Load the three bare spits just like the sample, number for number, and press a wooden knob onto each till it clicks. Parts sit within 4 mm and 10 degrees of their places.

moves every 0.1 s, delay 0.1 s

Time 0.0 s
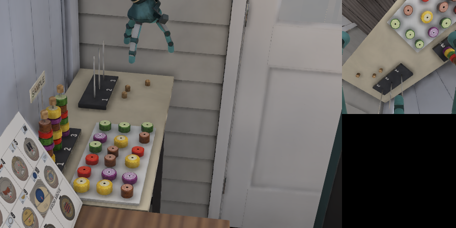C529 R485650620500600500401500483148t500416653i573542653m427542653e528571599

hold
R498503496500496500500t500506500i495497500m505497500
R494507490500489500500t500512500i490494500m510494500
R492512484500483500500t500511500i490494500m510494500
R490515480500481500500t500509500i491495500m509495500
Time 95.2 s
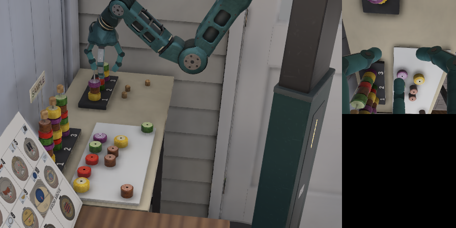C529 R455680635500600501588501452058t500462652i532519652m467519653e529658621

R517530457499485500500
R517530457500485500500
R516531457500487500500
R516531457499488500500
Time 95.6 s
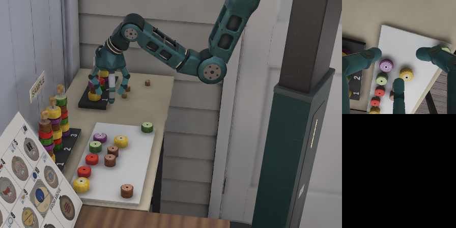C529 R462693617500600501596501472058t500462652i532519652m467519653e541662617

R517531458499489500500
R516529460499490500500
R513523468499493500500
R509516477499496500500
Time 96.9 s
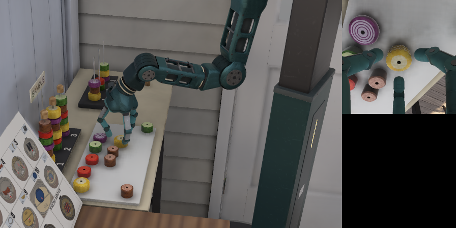C529 R471713596500600501599500489050t500466652i529517652m472516653e550663615

Rt500504500i496498500m505497500
R500502500t500504500i496498500m505497500
R500500500t500504500i496497500m505497500
Rt500502500i496497500m501500500
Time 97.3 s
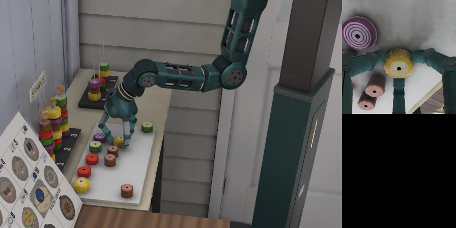C529 R471716596500600500599500489039t500471653i524514653m477513653e551663615

Rt500502499i496498498m505497498
Rt500505498i493496497m508495496
R500498500t500503499i496498498m506496497
R500488500
R499476501m505497498
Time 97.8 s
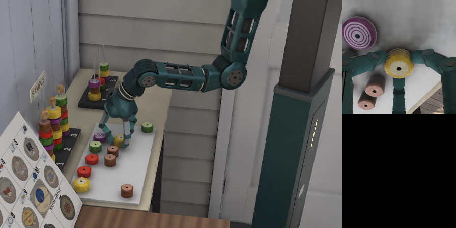C529 R471714596500600500599500489038t500471652i524514652m478513652e551663615

R497463508500504500500i495497498
R495456517500508500500
R492457529500511500500t500504499
R489462537500513499500i494497498m506496498
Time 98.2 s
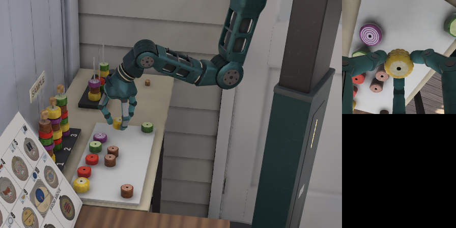C529 R469697602499600500598501480038t500471652i524514652m477513652e546663615

R488468543500514499500t500505498m507496497
R487471546500515500500
R486475547500516500500
R486476548501517500500i494496498
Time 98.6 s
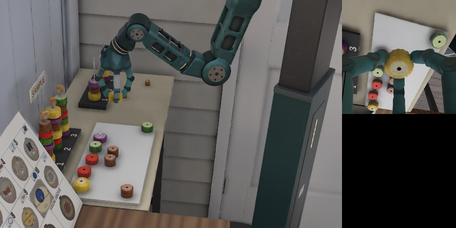C529 R463685621500600499591500459038t500471652i524514652m478513652e537660617

R486478549501517499500
R486480550501517500500
R485482550501516500500
R486483550501516500500
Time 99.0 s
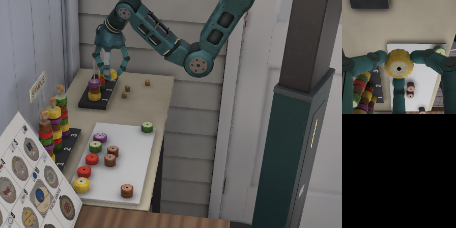C529 R457677641500600500579500438038t500471652i524514652m478513652e525656624

R485484551500516500500
R485486552500515500500
R485488552501514500500
R485490552501513500500
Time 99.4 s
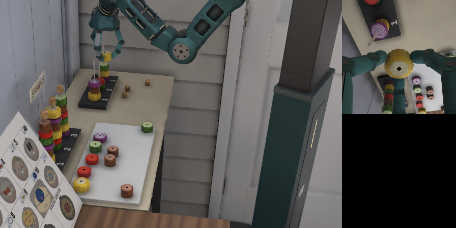C529 R451671663501600499563499422038t500471652i524514652m478513652e514649633

R485494552501511501500
R486498550501509501500
R489503539501507500500
R493506527500505500500
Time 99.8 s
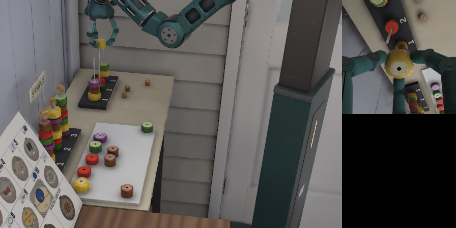C529 R445670683501600500552499414038t500471652i524514652m478513652e507641643

R496505513
hold
R500500499
hold
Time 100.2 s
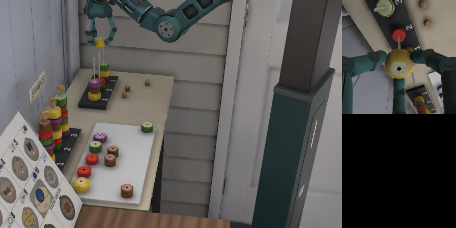C529 R444671686500600499550499413038t500471652i524514652m478513652e507640645

hold
R500504500
R500508500
R500510500
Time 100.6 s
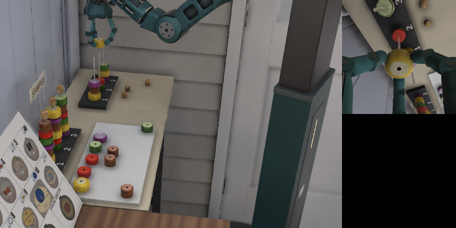C529 R444673686500600500550500413038t500471652i524514652m478513652e507640645

R500512500
R501519500
R501526500
R500532500
